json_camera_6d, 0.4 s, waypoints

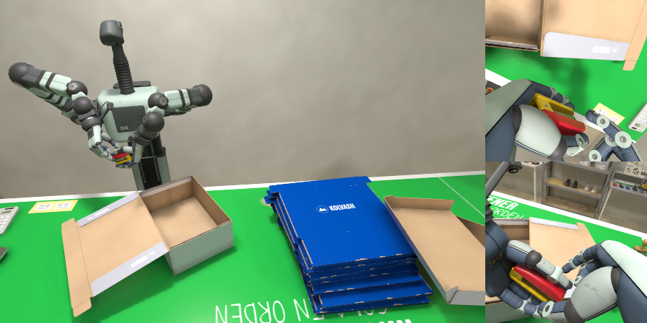R -452 -26 1003, 61 66 44, -5 58 -81, 30, tips 13 10 105, 13 68 105, 5 37 63, -8 33 56. L -450 -9 1009, -97 21 8, -22 -83 -52, 31, tips 12 -20 104, 18 -63 106, 3 -64 105, -11 -61 102. Base. Camera 766, -1 -85 -53
{"right": {"position": [-0.452, -0.026, 1.003], "rotation": [0.792, -0.473, -0.387, -0.049, 0.582, -0.812], "gripper": 0.030, "thumb": [0.013, 0.010, 0.105], "index": [0.013, 0.068, 0.105], "middle": [0.005, 0.037, 0.063], "ring": [-0.008, 0.033, 0.056]}, "left": {"position": [-0.450, -0.009, 1.009], "rotation": [0.043, 0.520, -0.853, -0.219, -0.828, -0.516], "gripper": 0.031, "thumb": [0.012, -0.020, 0.104], "index": [0.018, -0.063, 0.106], "middle": [0.003, -0.064, 0.105], "ring": [-0.011, -0.061, 0.102]}, "base": [0.000, 0.000, 0.000]}

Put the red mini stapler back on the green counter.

{"right": {"position": [-0.451, -0.022, 1.003], "rotation": [0.787, -0.479, -0.388, -0.035, 0.594, -0.804], "gripper": 0.019, "thumb": [0.013, 0.018, 0.105], "index": [0.013, 0.061, 0.105], "middle": [0.004, 0.037, 0.063], "ring": [-0.008, 0.033, 0.055]}, "left": {"position": [-0.450, -0.008, 1.009], "rotation": [0.043, 0.520, -0.853, -0.220, -0.828, -0.516], "gripper": 0.016, "thumb": [0.013, -0.026, 0.103], "index": [0.018, -0.060, 0.105], "middle": [0.002, -0.062, 0.104], "ring": [-0.011, -0.061, 0.102]}, "base": [0.000, 0.000, 0.000]}
